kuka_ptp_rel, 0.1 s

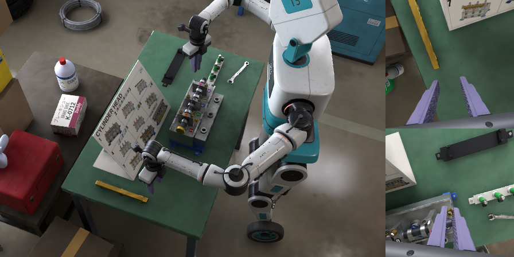R joints 87 44 -80 107 -89 98 -77, 438 -185 994, -1 0 -100, -64 -77 1, 12. L joints 82 50 -84 71 86 -88 -5, 550 376 921, -1 0 -100, -43 -90 1, 45. Torso joints 397. Base. Camera 401 1168 2517, 1 -56 -83, -100 -8 4

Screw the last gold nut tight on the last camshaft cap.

R: PTP_REL {A1 1.44, A2 -1.49, A3 -0.97, A4 -0.42, A5 0.90, A6 -0.15, A7 -9.00}
R: GRIP(0.5)
L: PTP_REL {A1 0.09, A2 0.04, A3 0.03, A4 0.09, A5 0.02, A6 -0.10, A7 0.04}
SET_torso({t1 -0.8})
